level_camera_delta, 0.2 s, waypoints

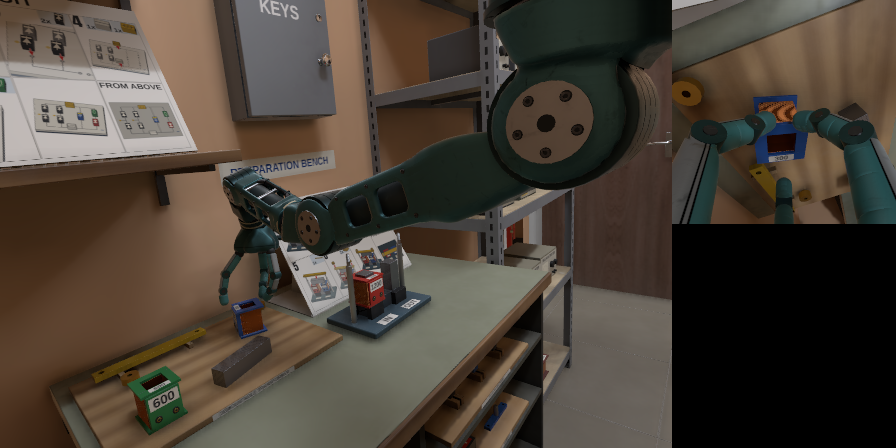R -201 294 784, -4 98 -19, -4 -19 -98, 58, tips 0 -18 152, 16 9 153, -67 38 152. Base. Camera 1203, -2 20 98, 99 11 0

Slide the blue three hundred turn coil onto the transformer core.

R500523501500500500500i500500500m500500500 B500500500
